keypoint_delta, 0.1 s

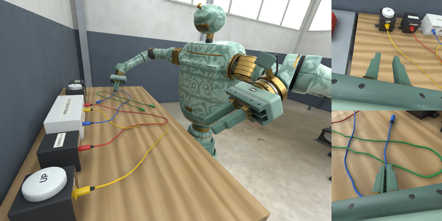R -335 336 1065, 0 59 -81, -100 -1 -1, 3. L 122 153 298, -80 58 -16, -20 -1 98, 26. Base. Camera 369, 4 40 92, 100 -10 0

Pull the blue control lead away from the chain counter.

R504504506503499501512499500 L500500500 B500500500
